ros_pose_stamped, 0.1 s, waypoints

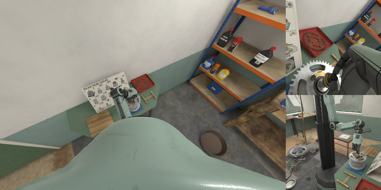R 577 75 191, 1 0 -100, 67 -74 0, 7, tips 19 36 129, 24 73 131, 8 52 80, -14 49 72. Base. Head -3 58. Camera 99 -3 992, 53 -3 -85, -5 -100 0
pose: {position: {x: 0.5771, y: 0.0745, z: 0.1914}, orientation: {x: 0.932, y: 0.361, z: 0.002, w: 0.002}}
gripper: {position: 0.0072}
thumb: {thumb_x: 0.0190, thumb_y: 0.0363, thumb_z: 0.1286}
index: {index_x: 0.0237, index_y: 0.0734, index_z: 0.1308}
middle: {middle_x: 0.0084, middle_y: 0.0517, middle_z: 0.0800}
ring: {ring_x: -0.0135, ring_y: 0.0491, ring_z: 0.0718}
base: {forward: 0.0000, left: 0.0000, turn_left: 0.000}
head: {pan: -0.055, tilt: 1.013}

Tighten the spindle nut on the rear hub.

pose: {position: {x: 0.5773, y: 0.0740, z: 0.1912}, orientation: {x: 0.939, y: 0.344, z: -0.001, w: 0.000}}
gripper: {position: 0.0000}
thumb: {thumb_x: 0.0248, thumb_y: 0.0563, thumb_z: 0.1186}
index: {index_x: 0.0278, index_y: 0.0539, index_z: 0.1192}
middle: {middle_x: 0.0084, middle_y: 0.0521, middle_z: 0.0770}
ring: {ring_x: -0.0135, ring_y: 0.0496, ring_z: 0.0698}
base: {forward: 0.0000, left: 0.0000, turn_left: 0.001}
head: {pan: -0.050, tilt: 1.011}
